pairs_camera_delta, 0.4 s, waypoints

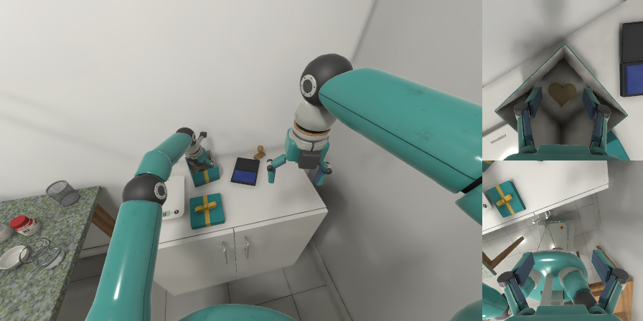R 125 47 443, 0 70 71, 100 5 -5, 96. L -176 21 885, 11 45 89, 94 24 -24, 71. Camera 700, 0 -70 -71

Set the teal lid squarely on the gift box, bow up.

R: position x=+0 y=+0 z=+0 rotation rx=+0.1 ry=+0.0 rz=+0.0 | L: position x=+0 y=-28 z=-63 rotation rx=+0.4 ry=+3.1 rz=+4.6
